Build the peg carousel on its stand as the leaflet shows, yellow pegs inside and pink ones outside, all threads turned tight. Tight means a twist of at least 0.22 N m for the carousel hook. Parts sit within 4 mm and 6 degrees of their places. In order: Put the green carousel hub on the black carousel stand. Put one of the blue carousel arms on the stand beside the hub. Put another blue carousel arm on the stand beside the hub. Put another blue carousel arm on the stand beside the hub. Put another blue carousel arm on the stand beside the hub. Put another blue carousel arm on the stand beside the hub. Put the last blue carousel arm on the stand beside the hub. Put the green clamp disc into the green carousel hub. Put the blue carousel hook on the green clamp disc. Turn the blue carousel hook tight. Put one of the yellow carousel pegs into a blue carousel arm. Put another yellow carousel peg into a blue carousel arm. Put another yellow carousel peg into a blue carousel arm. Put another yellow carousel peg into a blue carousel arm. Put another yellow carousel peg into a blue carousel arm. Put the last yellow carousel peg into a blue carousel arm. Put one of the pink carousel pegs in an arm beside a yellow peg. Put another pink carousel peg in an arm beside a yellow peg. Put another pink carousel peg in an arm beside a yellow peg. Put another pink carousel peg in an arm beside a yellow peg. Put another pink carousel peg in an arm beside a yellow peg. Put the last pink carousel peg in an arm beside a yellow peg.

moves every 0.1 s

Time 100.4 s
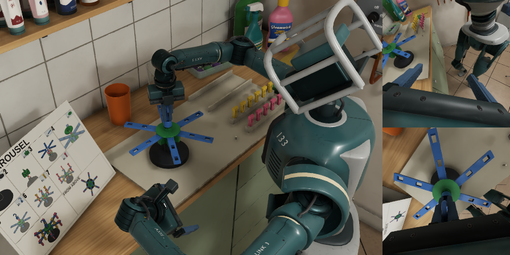C539 R478731541500600499599500515007e539691584 L493729446553560561548538421110e511685355

R499501500500551501500
R499501500500545500500
R499501500500535500500
R499501500500524500500
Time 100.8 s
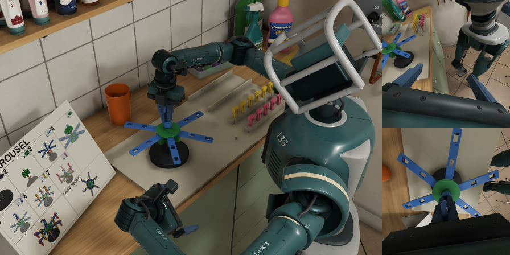C539 R478731541500600500590500456007e539691584 L493729446553560561548538421110e511685355

R499501500500512501500
R499501500500504501500
hold
hold
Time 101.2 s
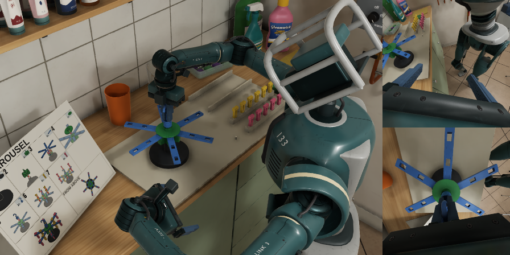C539 R478731541500600500586500450007e539691585 L493729446553560561548538421110e511685355

R499501500500493500540
R499501500500484500540
R499501500500476500540
R500500500500468500538
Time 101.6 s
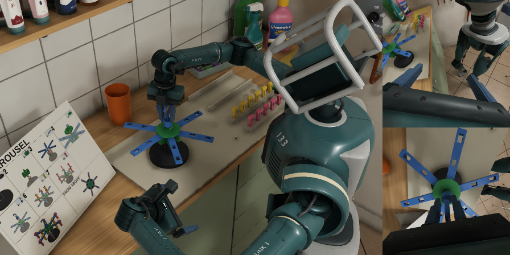C539 R478731541500600500597500476031e539691584 L493729446553560561548538421110e511685355

R500500500500460501500
R500500500500453501500
R500500500500449500500
R500500500500447500500
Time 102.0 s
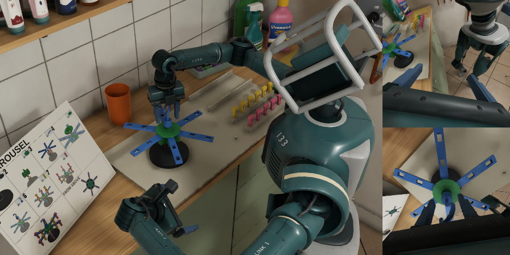C539 R478731541500600500589500546055e539691584 L493729446553560561548538421110e511685355

R500500500500447500500
R500500500500446500500e500497500 Le500501500
R500500500500447500500
R500500500500447500500
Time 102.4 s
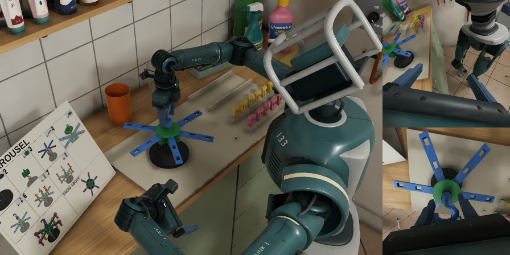C539 R478731541500600500536500593055e539691584 L493729446553560561548538421110e511686355

R500500500500446500500
R500500500500447500500
R500500500500448500500
R500500500500452500500
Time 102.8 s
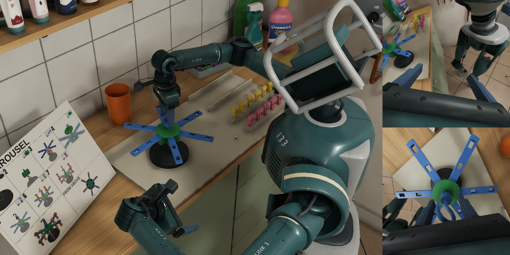C539 R478731541500600500449500586055e539691584 L493729446553560561548538421110e511686355

R500500500500459500500
R500500500500467500471
R500500500500476500500
R500500500500483500460
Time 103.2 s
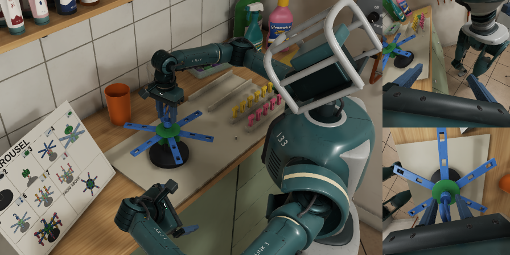C539 R478731541500600500416500554038e539691584 L493729446553560561548538421110e511686355

R500500500500491499460
R500500500500498499466
hold
hold
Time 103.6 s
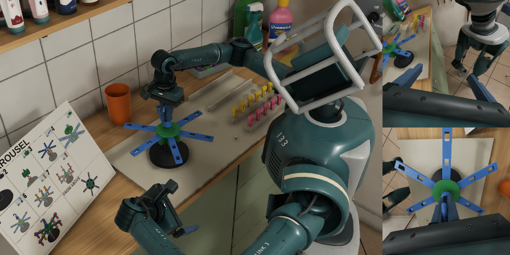C539 R478731541501600500413501550008e538691584 L493729446553560561548538421110e511686355

hold
R500501501500502501500
R500501501500509501500
R500501501500519500500
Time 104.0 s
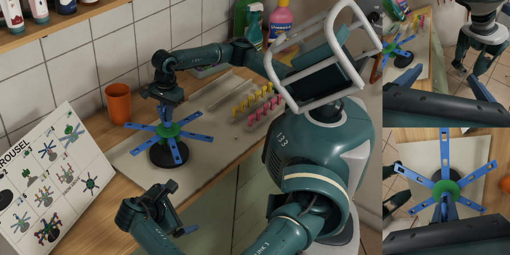C539 R478731541500600500419500558007e539692584 L493729446553560561548538421110e511686355

R500501500500532500500
R500501500500543500500
R500501500500550500500
R499501500500554500500e501497500 Le500500500
